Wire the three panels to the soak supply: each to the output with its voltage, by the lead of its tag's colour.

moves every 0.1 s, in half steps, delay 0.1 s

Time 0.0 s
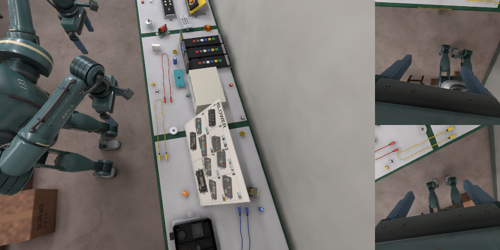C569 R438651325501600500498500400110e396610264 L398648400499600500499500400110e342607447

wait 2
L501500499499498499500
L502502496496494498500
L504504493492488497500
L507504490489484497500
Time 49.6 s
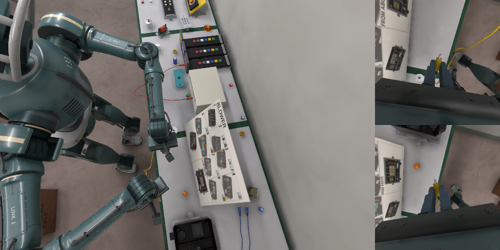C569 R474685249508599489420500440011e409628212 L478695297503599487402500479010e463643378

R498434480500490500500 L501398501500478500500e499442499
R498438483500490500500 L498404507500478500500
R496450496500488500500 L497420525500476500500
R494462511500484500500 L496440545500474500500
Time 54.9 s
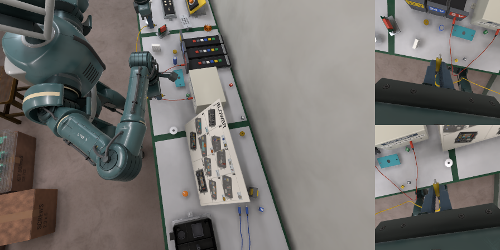C569 R474667348514599503517501401011e459614271 L457667446513599502517500401010e404631501

R495526541 L495524521
R493538556 L494534528
R491548572499498501500 L493542537500498500500
R491554580 L492548541
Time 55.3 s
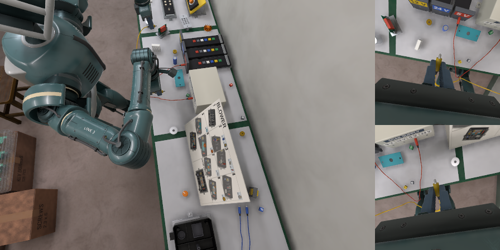C569 R473673358514599502517500401011e464615279 L456673451513599502517500401010e399633502

R495558579e535518583 L498552541
R504560571e526522574 L506556536501500499500
R523566556e520528559 L522560529
R539570541 L538564525
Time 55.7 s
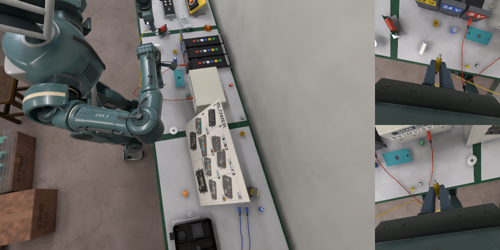C569 R473686374513599502518500402011e472619298 L457684459514599502518500402010e391636504

R553574527 L553568518
R562578519 L560572514
R562576513 L562570513
R559572510 L558568511
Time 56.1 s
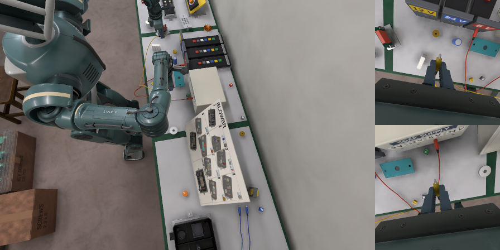C569 R485703379513599502518499402011e475628305 L469699463513599502518500402010e397641503

R552564508 L551562510e543518484
R544556508 L542556507e534512487
R534548507 L534546507
R527540505 L525538506
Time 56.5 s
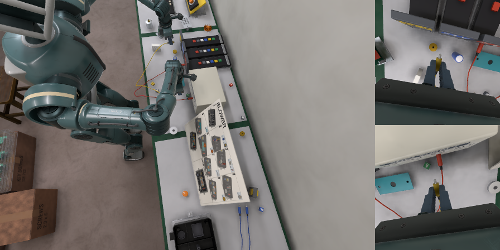C569 R495717381513599502518499402011e476637310 L479713465514599502518500402010e406645499

R518526505 L517526503
R511516503 L510516502
L504508502
hold
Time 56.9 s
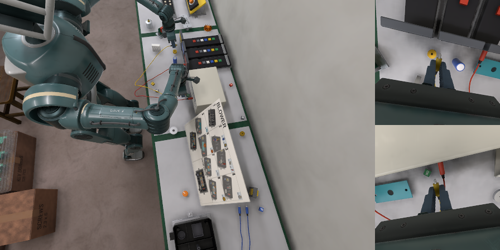C569 R499722382513599502518499402011e476642312 L482718465514599502518500402010e410648497

hold
hold
R500500500501500501500
Re500496500
R500502503 L500502503501498501500
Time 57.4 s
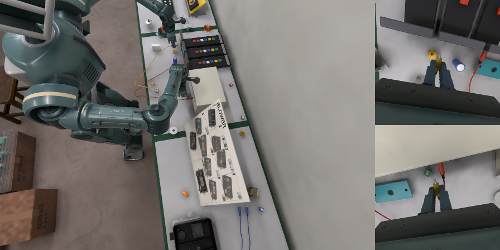C569 R499722382513599502518500402011e475642312 L483718465514599502518500402010e410648497

R501504507 L500506508501496501500
R503508511 L500512517500494500500
R501510516 L499516523500490500500
R502512520 L498520530500488500500
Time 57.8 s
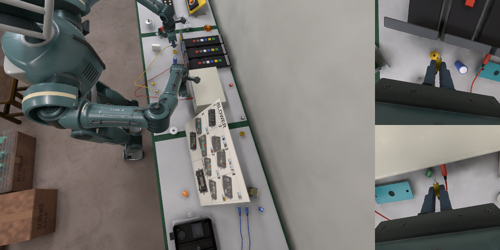C569 R499723383512599502518500402011e475642314 L483720468513599503522500402010e410648497

R504512521 L498522532500486500500
R502514523 L499524534500486500500
R502514523 L498524532500488500500
R505512520 L499522531500490500500
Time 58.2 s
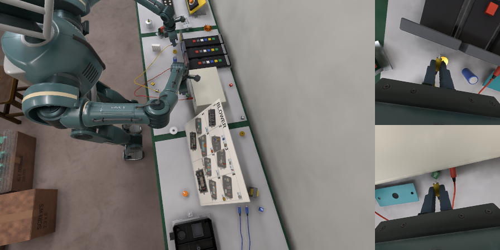C569 R500726388512599502518500402011e475645318 L482725475513599504532500405010e408649498

R508510517501500499500 L504516527
R510508513 L507510519500504500500
R513504507 L510506513503512500500
R515502505 L511502509503516500500
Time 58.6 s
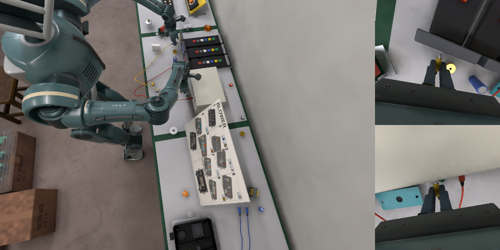C569 R502728391513599503518500402011e475647322 L483728480513599504532500405010e408651498

R514500503 L513500507500516500500
R514500503 L514500506499514499500
R517500503 L517500506500512500500
R520500503500500497500 L518500505500508500500
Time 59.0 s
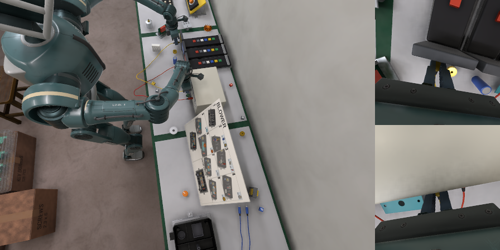C569 R505728392513599503518500402011e474648324 L486728481514599503521500402010e409651497

R524500505 L522500506500504497500
R530500508502500496500 L527502508502502496500
R530500508502500493500e500494511 L528502506503500494500
R532500508 L528502506502500493500
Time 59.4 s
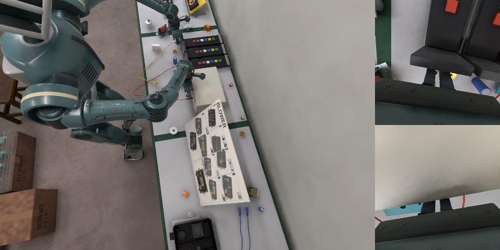C569 R507728392513599502518500402011e474649326 L488728482513599503518501402010e412652495

R535500508 L530502508
L530502508
hold
R537500509
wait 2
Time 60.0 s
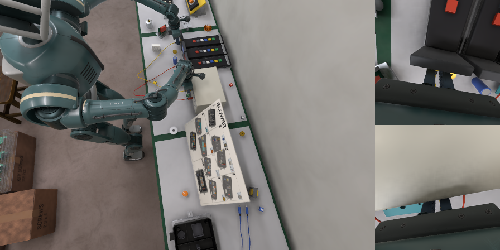C569 R507728392513599501518499402011e474648327 L488728482513599503518500402010e413652495

R532500508 L528502506
R525500506504498493500 L522502506502500493500
R517500503504498496500 L514500503500500494500
R507500502503500497500 L506500503500500497500
R501500501501500499500 L501500501
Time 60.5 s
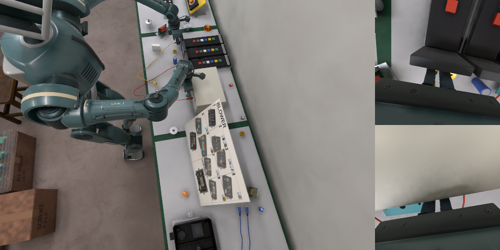C569 R507728392513599502518500402011e474648326 L488728482513599503518500402010e412652495

R497500500 L499500501
L497500500500500500500
hold
hold
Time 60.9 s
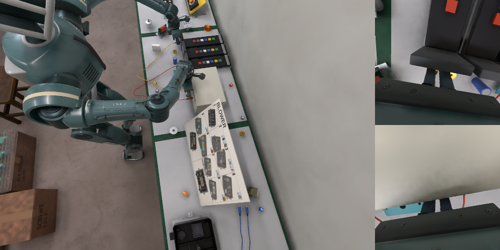C569 R507728392513599503518500402011e474648325 L488728482514599503518500402010e411652496

R497500500499500501517 L497500500500500500518
hold
L500500500
hold
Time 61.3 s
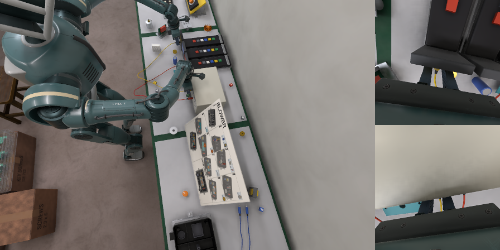C569 R506728392513599502518500402023e474648326 L488728482514599503518500402026e411652496

hold
R503500500
L503498500
R501498501
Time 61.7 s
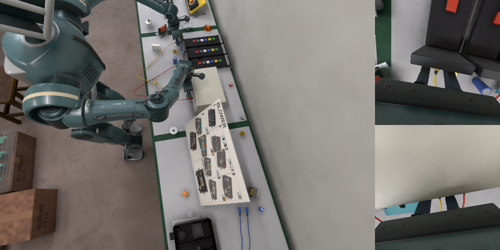C569 R506728392513599502518500402028e474648326 L488728482514599503518500402028e411652496

R500494500 L500496500
R497482500 L497484500
R493470496 L493470498500498500500
R489460483500498500500 L488458490500496500500
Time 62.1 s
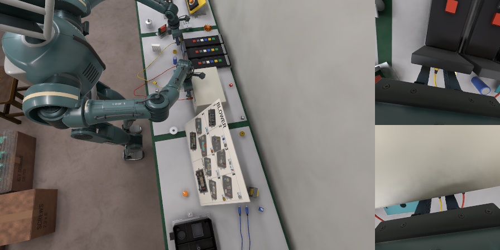C569 R506727392513599502518500402028e474647325 L488726482514599503518500402028e411651496

R484452466500496500500 L484452480500492500500e486476511
R479452443500494500500e507458429 L480454464500484500500e487474510
R477456423500492500500e502456412 L474460453500478500500
R475460410500490500500e494462401 L473462443500476500500e494492503
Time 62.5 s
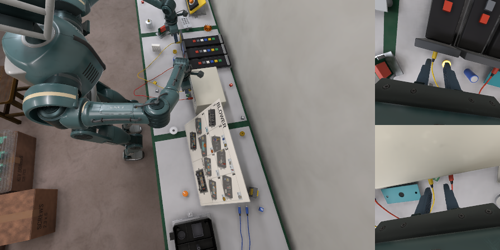C569 R503717385513599503521500402028e476640315 L485717478514599504525500403028e408647498

R474462406501488501500e487468399 L473464443500474500500e499494501
R474462406500488500500 L473464443499474501500e501490501
R474462406499488501500 L473464443499474501500
R474460406499488501500 L473462440500474500500
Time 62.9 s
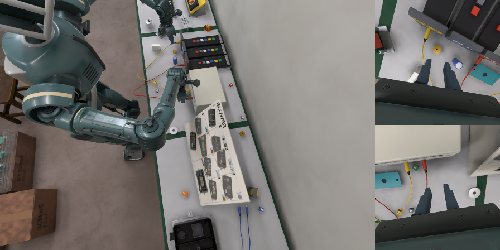C569 R497708366513599505529501404028e473632293 L478709465513599506542500409028e407645499

R476460405499490501500 L473464440500474500500
R476460405500490500500 L472464441499474499500
R475462407500488500500e440486411 L472464441497474500500
R474462406500488500500e433486418 L473464440499474501500
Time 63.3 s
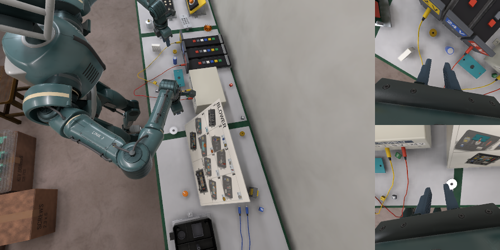C569 R491699345513599506537500407028e463628272 L472701453511599509559500419028e410643498

R475460407499490501500 L473464440500474500500
R477462412499490501500 L473466443500476500500
R479466417500490500500 L474468447499478501500
R485474437500492500500 L481476460499482501500
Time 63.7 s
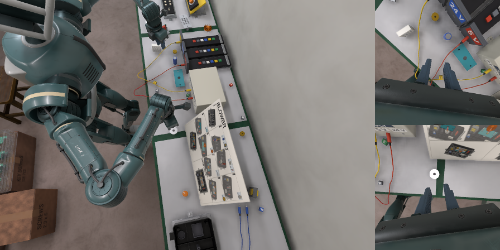C569 R485691325512599506544500410028e446627255 L466693440510599511573500432028e416642495

R490482460 L489484474500488500500
R495492483499498501500 L496492490
R499498496 L499498499
hold
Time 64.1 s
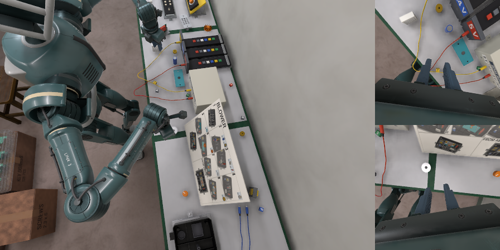C569 R482687316512599507548501412028e437629248 L463689434509599512579500439028e420641492

hold
hold
B500498501
B499496502
B498494503
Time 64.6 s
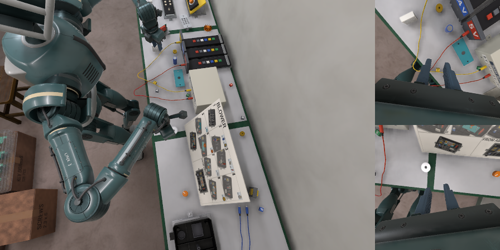C569 R483687315512599507548500412028e437629248 L463689434508599511579500439028e420641492

B497491505
B497488507
B497486508
B496484509
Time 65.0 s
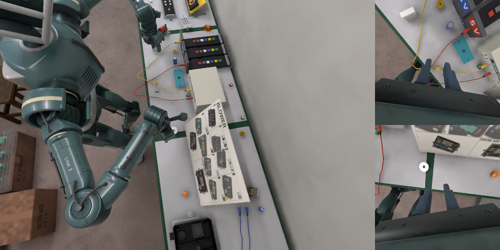C569 R483687313512599507549500413028e438629245 L461689431508599512580500440028e418641489

B495481511
B494479513
B494477514
B494475514
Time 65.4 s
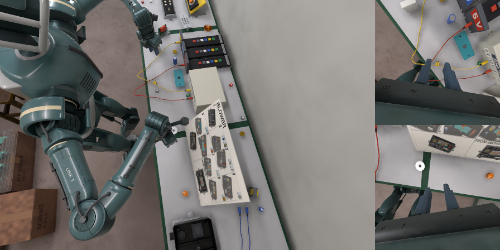C569 R484687308511599508552500415028e442629239 L458689425508599512582500443028e414641482

B493473515
B492470517
B492469518
B492467519
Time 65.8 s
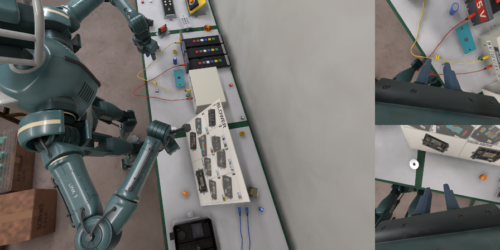C569 R486687300511599508557500418028e447629230 L454689417507599512585500447028e407641472

B492466520
B492465521
B491464521
B490462521
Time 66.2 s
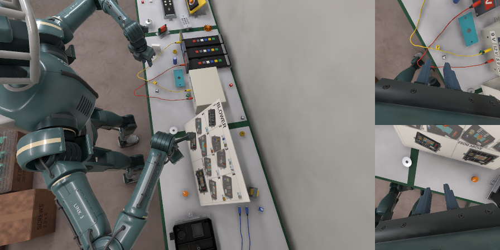C569 R489687292511599509561500421028e455629219 L451689406506599513588500453028e400641458

B490461522
B491461523
B491460523
B490460523
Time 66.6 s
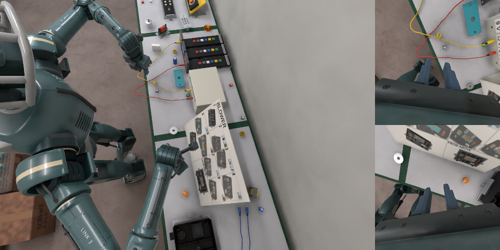C569 R493687284510599509566500425028e464629208 L447689395506599513591500458028e393641442

B490460523
B490460524
B490460523
B490460523
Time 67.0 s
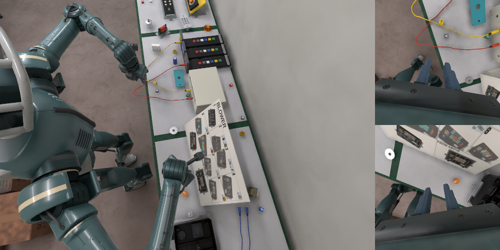C569 R498687273509599510572500430028e474629196 L444689381505599514594500465028e387641425

B490461523
B491462522
B491462521
B491463521
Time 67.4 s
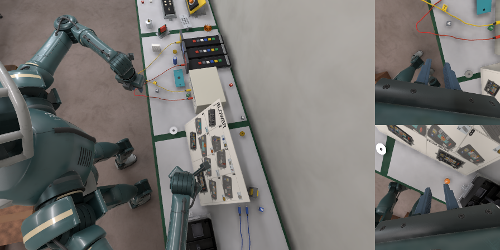C569 R503687265509599511576500435028e485629186 L442689369504599514596500471028e382641408

B491465521
R500500500 B491466520
B492467519
B492469518
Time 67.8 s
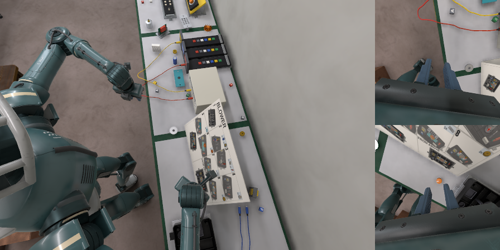C569 R509687256508599511580500440028e495629177 L441689356503599514598500478028e379641393

B493471517
B493472516
L500500500 B494474515
B494477514
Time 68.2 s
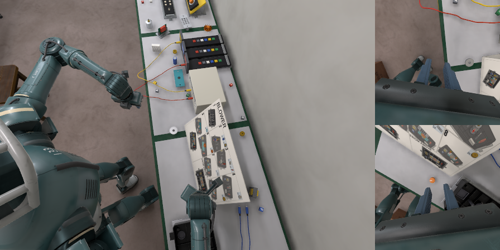C569 R513687251507599512583500444028e504629170 L441689348502599514598500482028e377641379

B494479512
B495481511
B496483510
B496486508
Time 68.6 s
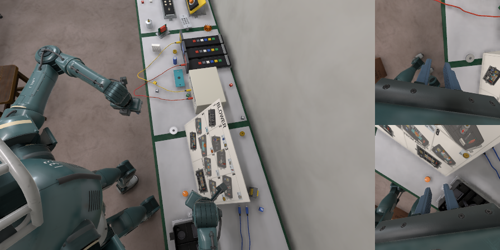C569 R518687246507599512585500448028e511629165 L441689339502599514599500486028e376641370

B497488506
B498491505
B498494504
B499496503
